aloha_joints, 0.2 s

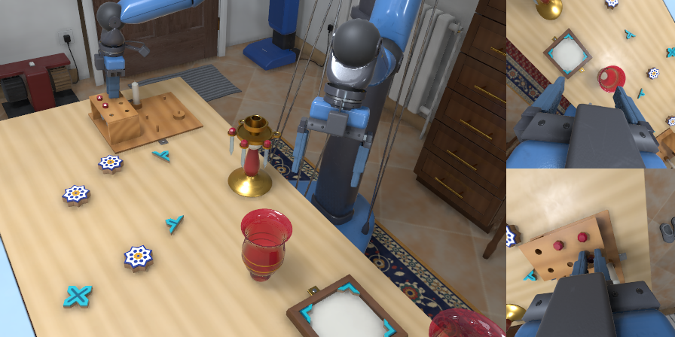R joints 8 30 48 0 -72 0, 612 -292 101, 10 -1 -99, -14 -99 0, 16. L joints 30 13 111 -4 -104 9, 485 464 314, 26 22 -94, 64 -77 0, 94. Torso joints 815. Base. Camera 972 897 843, -46 -61 -64, -83 55 7
[0.522, 0.219, 1.945, -0.063, -1.816, 0.151, 1.00, 0.144, 0.515, 0.844, 0.003, -1.254, -0.001, 0.17, 0.815, 0.000, 0.000, 0.000]

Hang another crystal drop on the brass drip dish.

[0.523, 0.219, 1.946, -0.062, -1.816, 0.151, 1.00, 0.144, 0.481, 0.993, 0.003, -1.368, 0.000, 0.14, 0.815, 0.000, 0.000, 0.000]
